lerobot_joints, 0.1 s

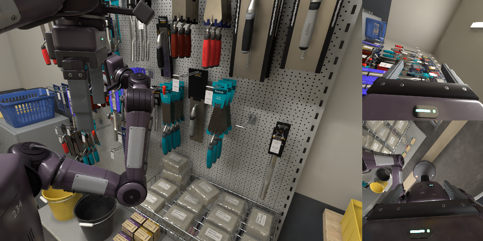R joints 170 9 -122 70 33 115 -93, 308 16 539, 0 0 -100, 0 -100 0, 110. L joints 65 -4 6 113 64 46 7, 246 452 555, -69 68 25, -6 -40 91, 101. Torso joints 703. Camera 378 -315 657, 22 89 -40, 98 -21 5
{"right_j1.pos": 169.5, "right_j2.pos": 8.5, "right_j3.pos": -122.4, "right_j4.pos": 69.9, "right_j5.pos": 33.2, "right_j6.pos": 115.3, "right_j7.pos": -92.5, "right_grip.pos": 100, "left_j1.pos": 65.5, "left_j2.pos": -4.3, "left_j3.pos": 5.8, "left_j4.pos": 112.6, "left_j5.pos": 63.9, "left_j6.pos": 46.1, "left_j7.pos": 6.7, "left_grip.pos": 92, "t1.pos": 703.5}

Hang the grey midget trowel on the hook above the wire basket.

{"right_j1.pos": 169.5, "right_j2.pos": 8.5, "right_j3.pos": -122.4, "right_j4.pos": 69.9, "right_j5.pos": 33.2, "right_j6.pos": 115.3, "right_j7.pos": -92.5, "right_grip.pos": 100, "left_j1.pos": 58.4, "left_j2.pos": -4.4, "left_j3.pos": 2.3, "left_j4.pos": 116.0, "left_j5.pos": 62.9, "left_j6.pos": 41.9, "left_j7.pos": 0.7, "left_grip.pos": 92, "t1.pos": 703.5}
